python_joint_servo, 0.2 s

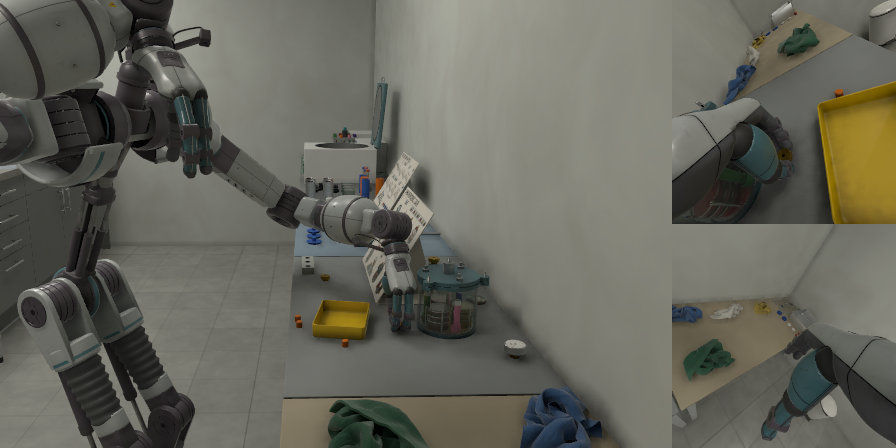R joints 126 81 -72 139 80 -115 90, 460 -387 1298, -1 1 -100, 75 -66 -1, 119, tips 21 -14 152, 30 130 154, 6 130 155. L joints 50 44 -39 98 68 -62 -26, 684 201 822, -1 0 -100, -55 84 0, 20, tips 21 -37 154, 34 -77 155, 9 -79 155. Torso joints 505. Base. Camera 953 -1176 1417, -29 93 -24, 95 30 1
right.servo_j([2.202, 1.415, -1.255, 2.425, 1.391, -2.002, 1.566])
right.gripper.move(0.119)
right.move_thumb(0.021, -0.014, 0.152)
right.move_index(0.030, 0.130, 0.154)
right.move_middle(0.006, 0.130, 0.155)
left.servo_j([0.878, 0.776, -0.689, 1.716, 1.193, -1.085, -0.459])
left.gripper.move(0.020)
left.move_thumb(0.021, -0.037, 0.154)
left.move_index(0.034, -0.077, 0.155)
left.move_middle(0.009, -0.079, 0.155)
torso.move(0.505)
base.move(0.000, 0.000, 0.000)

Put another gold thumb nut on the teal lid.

left.gripper.move(0.005)
left.move_thumb(0.021, -0.040, 0.153)
left.move_index(0.034, -0.075, 0.154)
left.move_middle(0.009, -0.077, 0.154)
